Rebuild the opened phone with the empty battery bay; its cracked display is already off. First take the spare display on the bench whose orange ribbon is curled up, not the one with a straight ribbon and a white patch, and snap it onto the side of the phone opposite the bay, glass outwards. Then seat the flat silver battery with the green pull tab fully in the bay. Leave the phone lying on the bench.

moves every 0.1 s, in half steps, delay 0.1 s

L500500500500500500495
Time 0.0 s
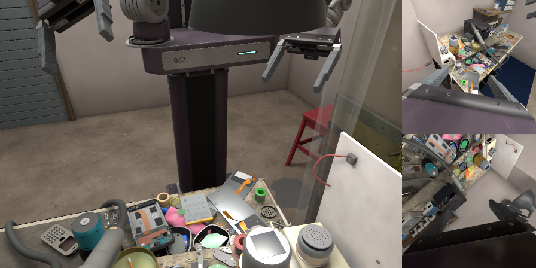C532 R446534357526551418590457501110e454454450 L546564388448556436424504565110e571464447

L497502501501504498500
R499498502 L494508499504510497490
L486518497505520496500
L478528495506530492495
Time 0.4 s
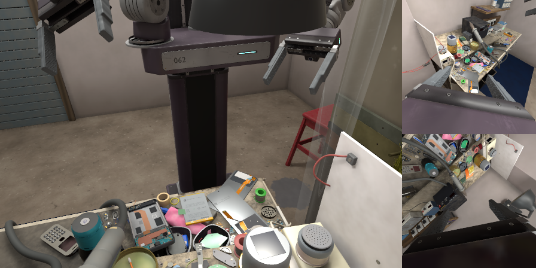C532 R446534358526551418590457501110e454454450 L544566388444558441429504570100e571466444

L471538492510542485500
L466548492511552479495
R500500500 L463556490512558472500
L463558490510560467495
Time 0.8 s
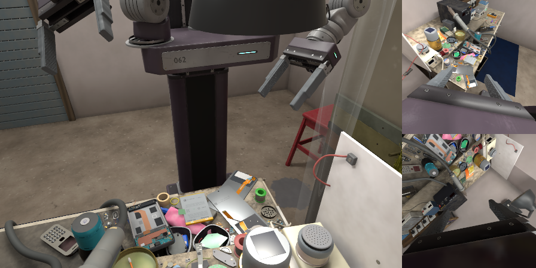C532 R446534357526551418590457501110e454454450 L538574386437568463454506588090e570469438

L465558489507560461500
L468558488503560459495
L469558486501558455500
L471560483497556453500
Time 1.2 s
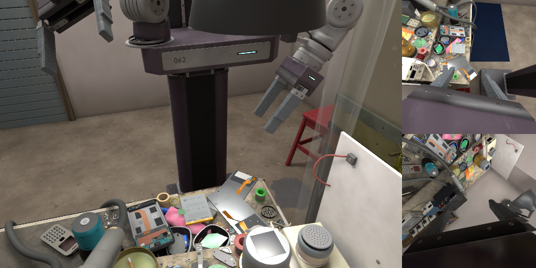C532 R446534357526551418590457501110e454454450 L530588383452587495504508600080e557478425

L470560480492556453500
L471560478491554452500
L470562476485554454500
L467564472483556455500
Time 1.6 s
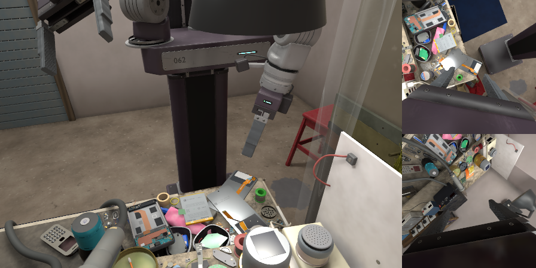C532 R446534357526551418590457501110e454454450 L524600379479598502540506591080e545484419

L464564470479554458500
L463564467476552463500
L464558470477548470500
L468548475481542477500
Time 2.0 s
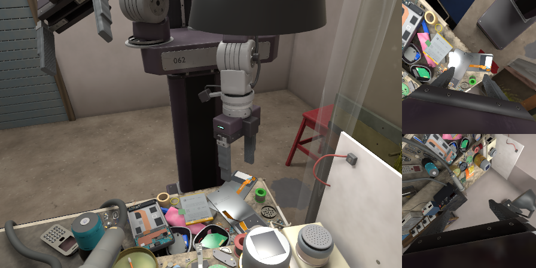C532 R446534357526551418590457501110e454454450 L515615371508599488576502565080e525497416

L478536482484530483500
L486526488488520489500
L495514493493512496500
L499504497
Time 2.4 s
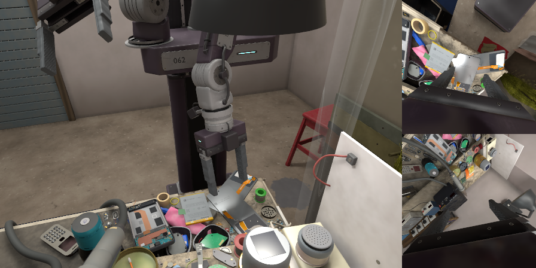C532 R446534357526551418590457501110e454454450 L511621368513597478586500551080e519503417

hold
hold
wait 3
L503498504
hold
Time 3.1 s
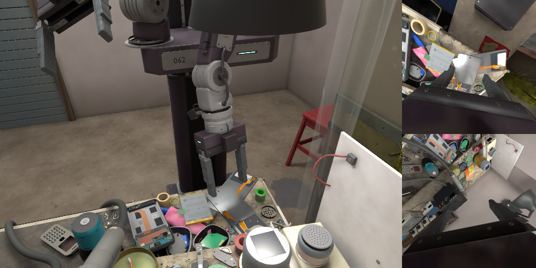C532 R446534357526551418590456501110e454454450 L511621368513597478586500551080e519503417

L503498504
hold
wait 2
L503506499
L502514496
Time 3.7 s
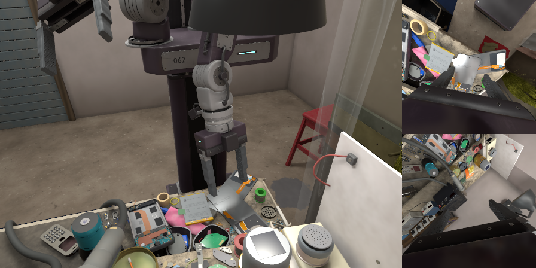C532 R446534357526551418590457501110e454454450 L511621368513597478586500551080e519503417

L502522492
L502526492
L502524492498500499500
L499520493
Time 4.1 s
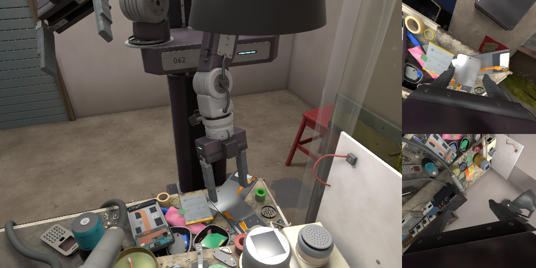C532 R446534357526551418590457501110e454454450 L512625367513597478586500551080e519508415

L499514497
L501510498
L503508499
L503506499
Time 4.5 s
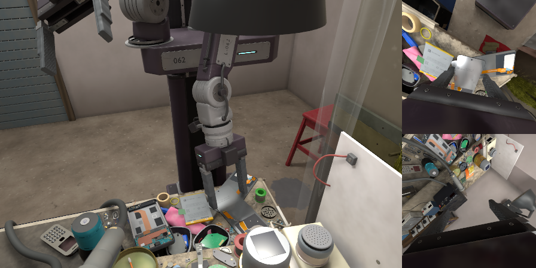C532 R446534357526551418590457501110e454454450 L511629365513597478586500551080e519511414

hold
hold
hold
L500500500500500500482
hold
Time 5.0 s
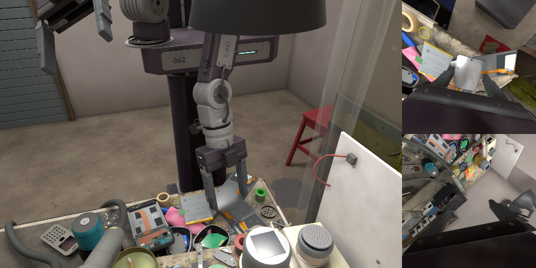C532 R446534357526551418590457501110e454454450 L512630365513597478586500551080e519512414

hold
hold
hold
hold
hold
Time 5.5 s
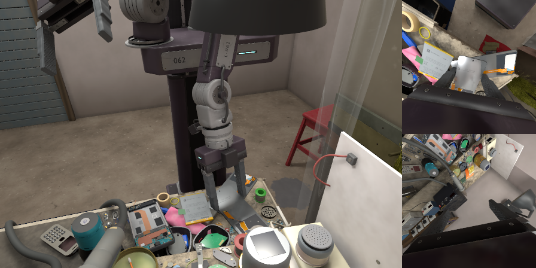C532 R446534357526551418590457501110e454454450 L511630365514597478586500551072e519512414

hold
L503496504
L503492504
L504482502
L505472503
R503502504500496504500 L504462505500504500500
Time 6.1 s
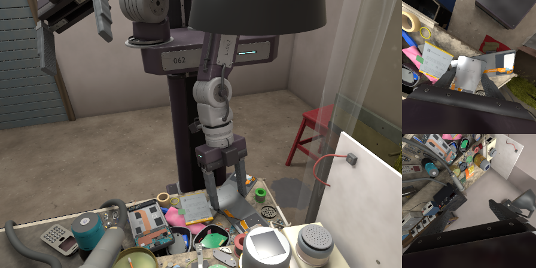C532 R446534357526551418590457501110e454454450 L512628365513597478586500551072e519511414

R504506505502492510495 L503454504501510498500
R505510507502484519500 L501454503504528493500
R507516508502478526493 L502458501506550488500
R508522511503470533500 L500464500509570482500
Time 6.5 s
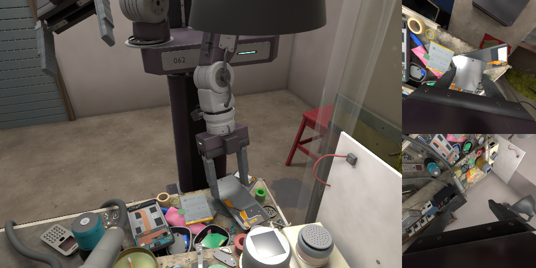C532 R447536358527554420593463507105e454454449 L512620366513596477590498543072e520503416

R509528514504462540500 L500470500511584479500
R511530514504456545500 L502474501510592476500
R511532514503454547496 L504476502510592476500
R509532514501452546500 L502476501510592476500
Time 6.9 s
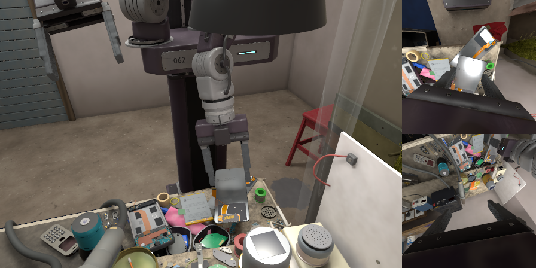C532 R448542360531566431594492534099e452454446 L512613365513596476596481478072e521497418

R508532515502452544497 L502476501512592477500
R508532515502450544500 L502478501510594476500
R509530514502450544500 L504480502510592476500
R508530515501450541500 L504482502511592474500
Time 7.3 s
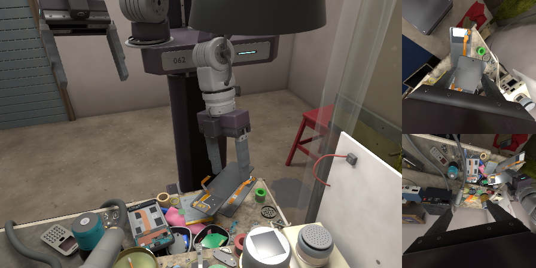C532 R450549362530575442577516562096e452455444 L512609365513596474564472428072e521494419

R506528514500448540496 L504484502511592474500
R506528514500446540500 L504486502509592473500
R507528513500446538500 L504486502509592473500
R506528514501446537500 L504488502509592473500
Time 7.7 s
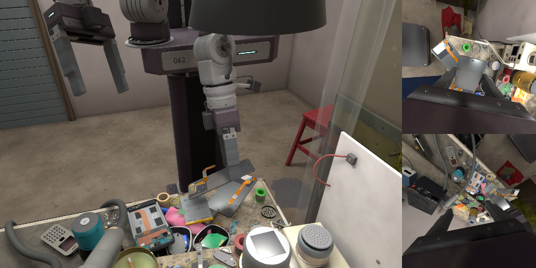C532 R451556365526585455535535587092e452456440 L513605365513595472491473404072e522491421

R506528514500446536496 L504490502509592473500
R507528513500444536500 L503494508509590473500
R507526513501444534500 L499504515511588474500
R504526513501444532500 L495518518509578478500
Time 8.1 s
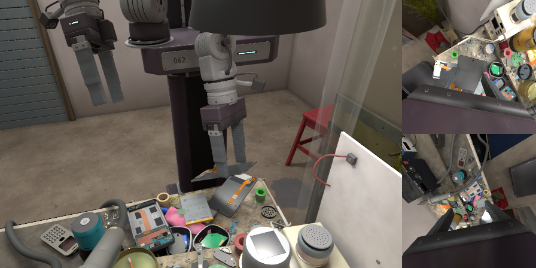C532 R452562367519592465489538592088e453457436 L513604366513595470430487430072e522490422

R506526514501442532500 L494532520507564481500
R505526512500442531500 L499540511504542488500
R507526513501442530497 L504544502501520494500
R505526512501442528497 L506544492
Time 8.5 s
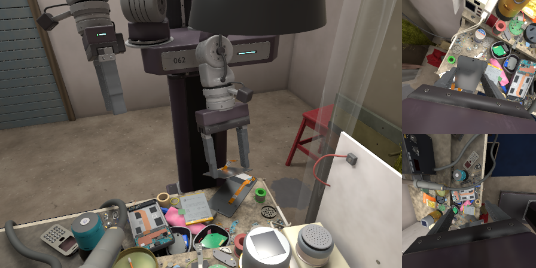C532 R453568369511595472445529578088e454458432 L512611368512595470407500463072e520495420

R507526513501440528500 L505542489
R506526510502440526500 L505538491499500502500
R506526510502440526500 L505536494
R506526510502438523500 L505532494
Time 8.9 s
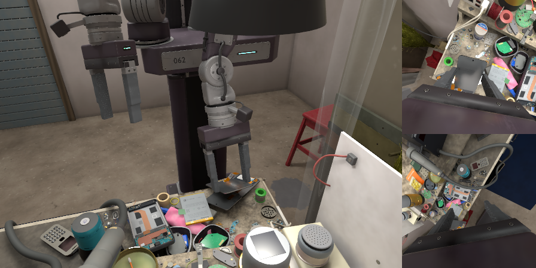C532 R454574371503597477412514546085e456459427 L513620366512595470407500464072e520502417

R507526513502438521500 L505530496
R507526513504438522500 L502524496
R508526511504438522500 L501518498
R506524510503440520500 L500514500
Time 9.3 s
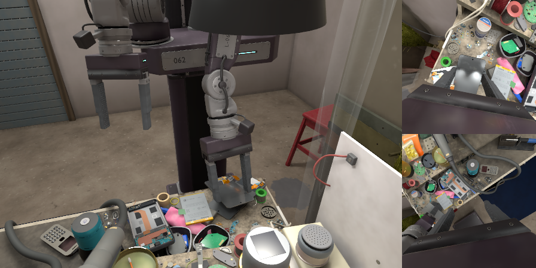C532 R455580373497598479400498503085e458461423 L514626366511595470407500464072e520507415

R506524510503444515500 L500514500
R506520510503452513500 L500510500
R505516507503460511500 L500506500498502499510
R504510506503472508500 L500502500498502499506
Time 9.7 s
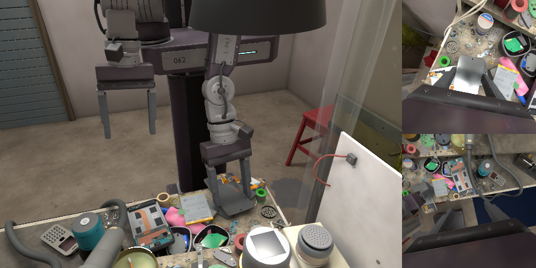C532 R456585374494598480407488465085e459463419 L514629366512595470407500464072e519509415

R504506505500482504500
L502502501499500502500
hold
hold
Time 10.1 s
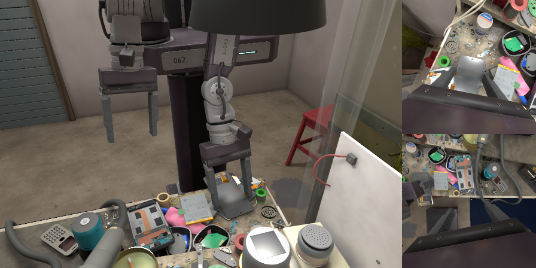C532 R457587375494598480412485454085e460464419 L514629366512594470407501464078e519509415

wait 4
R503496504
hold
hold
hold
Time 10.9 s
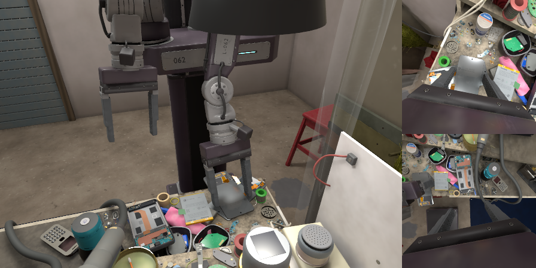C532 R457586375494598480412485455085e460464419 L514629366512594470407501464078e519509415

R503500499
R508508488496498498500
R519524472490498493500
R529540452485498486500
R537554436479498480500
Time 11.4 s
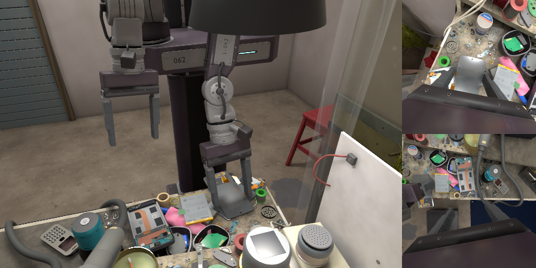C532 R458589372496597477412486454085e460466416 L514629366512594469407501465078e519509415

R544560428473500475500
R546562429467500472500
R543558434467502472500
R539552446467504472500
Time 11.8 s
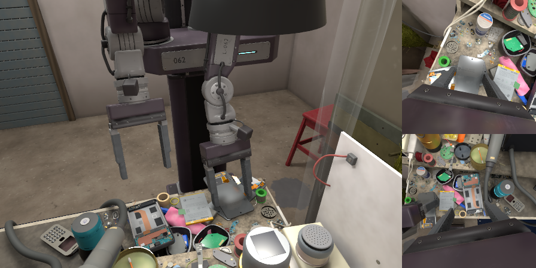C532 R466601357511591461411492456085e459478402 L514629366512594470407501464078e519509415

R532540460470504476500
R522528471474504480500
R514518482482504486500
R508510493491502491500
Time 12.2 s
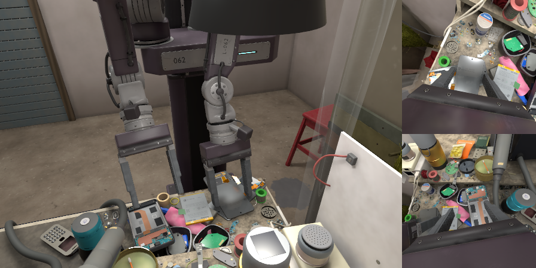C532 R472611348524579443409498459085e457493392 L514629366512594470407501464078e519509415

hold
R502498501498500499500
hold
hold
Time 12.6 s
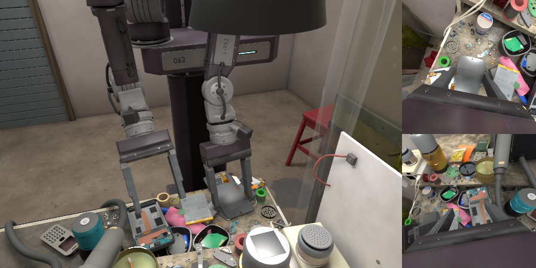C532 R473612347526576440408500460085e456497390 L514629366512594470407501464078e519509415

R501502498 L500498500
R502508496 L500494500
R504514493 L500482500
R505518491 L502470501
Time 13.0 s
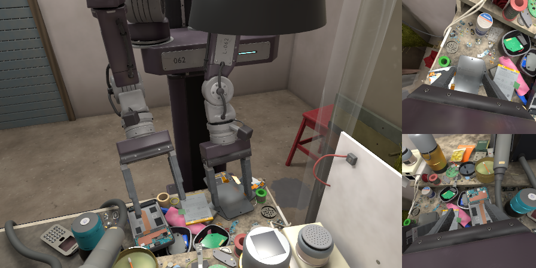C532 R473613346526576440408500460085e456498390 L514629365512595470407500464078e519509415

R501518489 L508458506500498500500
R496514491 L516450513503498499500
R487508491 L528448524504496500500
R480502492 L541448534504492500500
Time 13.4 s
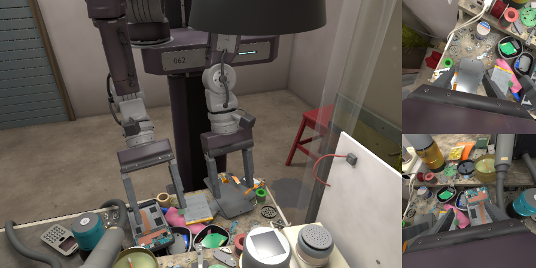C532 R473617343526576440408500460085e456502388 L515621366512595470407500464078e521502416

R475498492 L555450546504490500500
R474498493 L566454554507488499500
R477500497 L572456557507486499500
R481504502500500500503 L572458557507484499500
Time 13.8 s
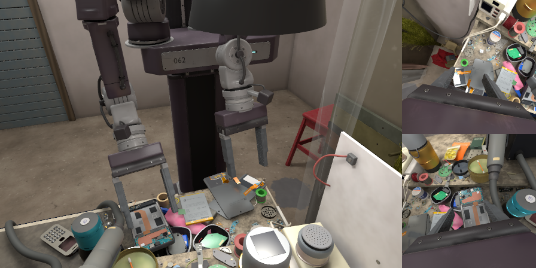C532 R468618342527575440409500460084e450503388 L527609375514596475410502457078e529486421

R485508508500502500503 L571458559506482501500
R486512513 L568458560506482501500
R484516519 L566458559504480502500
R485518520 L566458556502480501500
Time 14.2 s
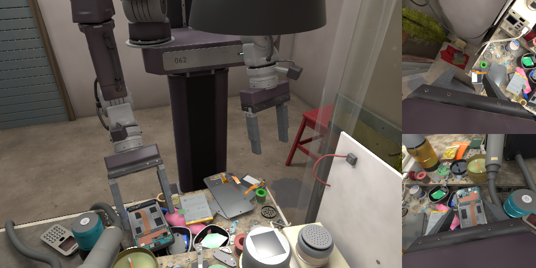C532 R467619342526575439409499459085e448505388 L542600386515597480416502446078e539475427

R487520520 L560462549500480500500
R490518520 L551470542500484500500
R492514516 L536480530500488500500
R493510510 L523486521500492500500
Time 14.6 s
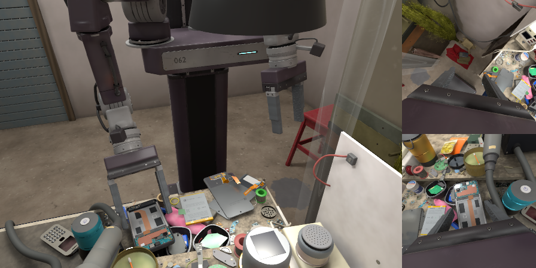C532 R465622346526575439409499459086e447508387 L554593395516597481423500437078e545468434

R495506506
hold
hold
R498500504501502498480
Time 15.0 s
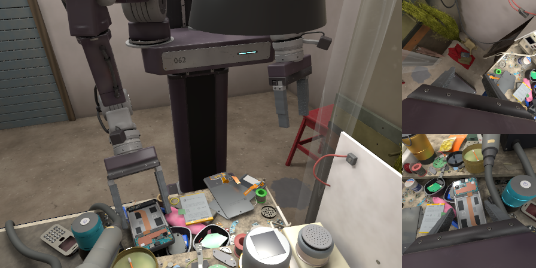C532 R464623346526575440409499459086e446508387 L556592397516597481424500435078e546468435

L501498503500498500500
hold
hold
hold
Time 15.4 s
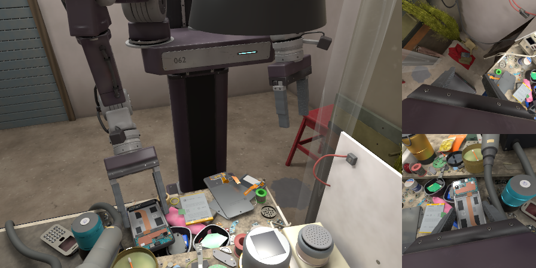C532 R464623346526575439408499460076e446508387 L556592397517597482425500434078e546468435

hold
hold
R501498503 L499500502
R501494503504500502500
R501486503505500503500
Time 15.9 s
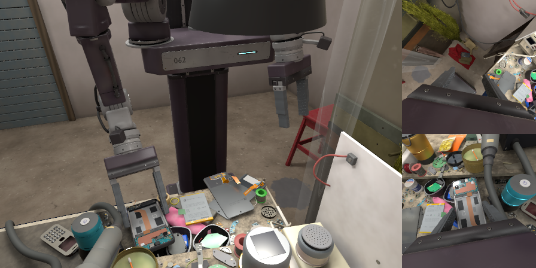C532 R464623347526576440408499460076e446508387 L556592397517597482425500434078e546468435

R505478503507500504500
R518472509509498505500
R529470517509498505500
R545474530509500505500
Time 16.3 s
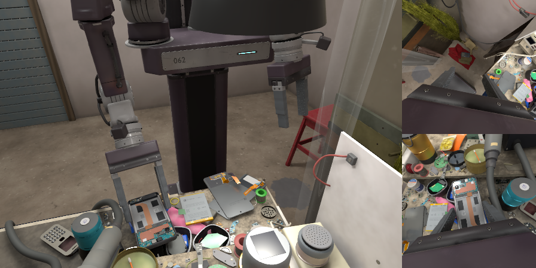C532 R466619348524580445408500460076e450502389 L555592397517597482425500434078e546468435

R562480541507500504500
R578490549506500501500
R590498553506500501500
R597504557505502498500
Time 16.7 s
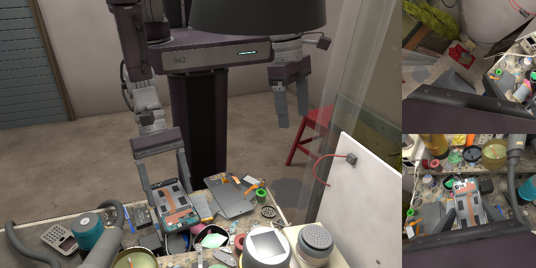C532 R482616357522583449408500461076e468496391 L556592397517597482425500434078e546468435

R599508557505502498500
R597508557
R593510555505500498500
R578514545
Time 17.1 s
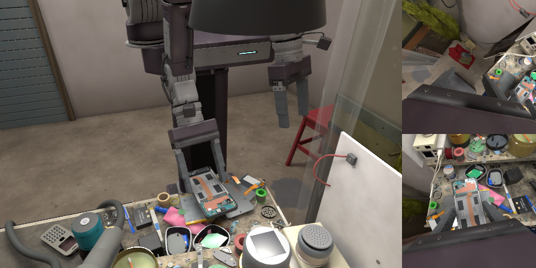C532 R500618367521585451407501462076e485496396 L556592397517597482425500434078e546468435

R560516533
R536514521501500498500
R520512510
hold
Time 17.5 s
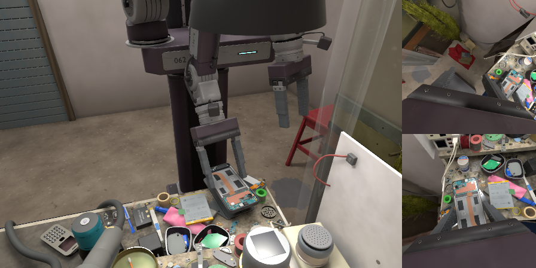C532 R512622373521585453407503463076e499500403 L556592397517597482425500434078e546468435

hold
hold
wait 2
R497498501
hold
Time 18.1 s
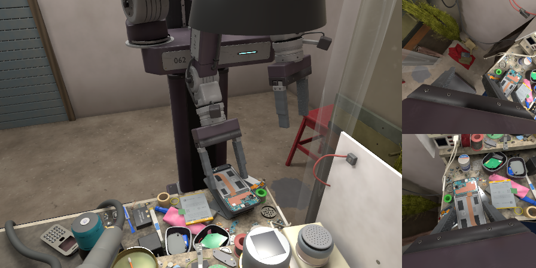C532 R512622373522585453407503463076e499500402 L556592397517597482425500434078e546468435

hold
hold
R497500505
R497504510
R496506512
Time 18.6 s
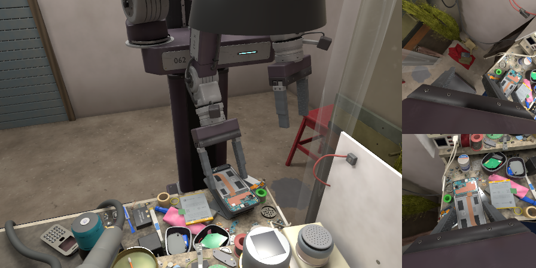C532 R511622373522585453407503463076e499501402 L556592397517597482425500434078e546468435

R495506511
hold
R497500501
R496498494
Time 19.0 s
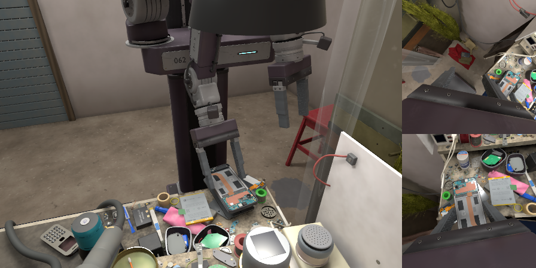C532 R511623375522585453407503463076e500502402 L556592397517597482425500434078e546468435

R495496493
R495496493
R496496494
R496498494
